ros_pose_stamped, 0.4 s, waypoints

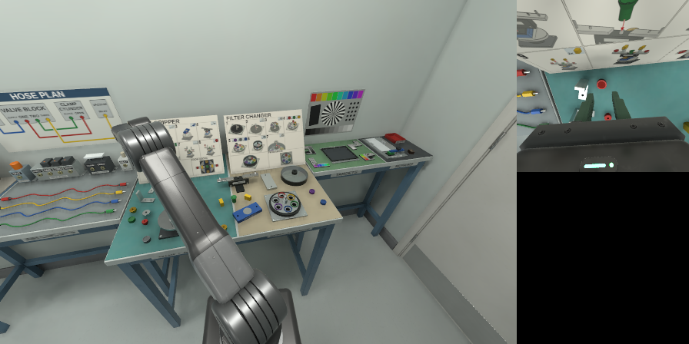R 664 392 87, -1 -1 -100, 12 -99 1, 33. Base. Camera -81 -4 648, 78 -6 -62, -8 -100 0
pose: {position: {x: 0.6637, y: 0.3920, z: 0.0872}, orientation: {x: 0.998, y: 0.061, z: -0.004, w: 0.005}}
gripper: {position: 0.0331}
base: {forward: 0.0000, left: 0.0000, turn_left: 0.000}

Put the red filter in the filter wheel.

pose: {position: {x: 0.6648, y: 0.3941, z: 0.0208}, orientation: {x: 0.998, y: 0.067, z: 0.000, w: 0.002}}
base: {forward: 0.0001, left: -0.0001, turn_left: 0.000}
